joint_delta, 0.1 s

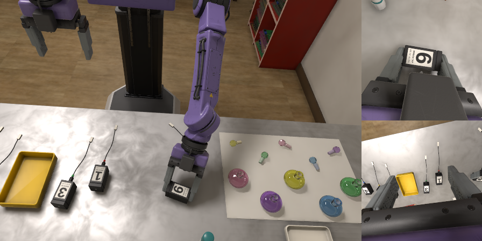R joints 141 -6 23 61 19 -97 53, 581 -80 301, 0 0 -100, 0 100 0, 94. L joints 96 5 13 39 22 -22 -36, 793 207 22, 64 -22 -73, -32 -95 0, 65. Torso joints 712. Camera 1052 163 682, -60 6 -80, -2 100 8

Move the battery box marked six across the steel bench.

R501500500502500501500500 L520504501528498509495490
